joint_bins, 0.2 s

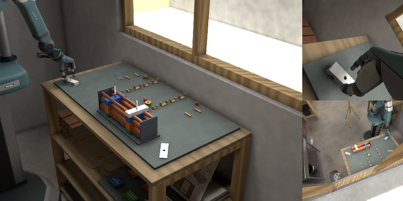R joints -99 31 131 -20 -13, -18 460 50, 13 4 -99, -33 94 0, 27, tips 15 18 124, 15 75 125, 6 43 74. Torso joints 611. Base. Camera 1658 -254 853, -71 53 -47, 60 80 -1

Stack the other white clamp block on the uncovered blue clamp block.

128 138 126 121 128 70 128 128 128 128 128 128 128 128 128 128 128 128 128
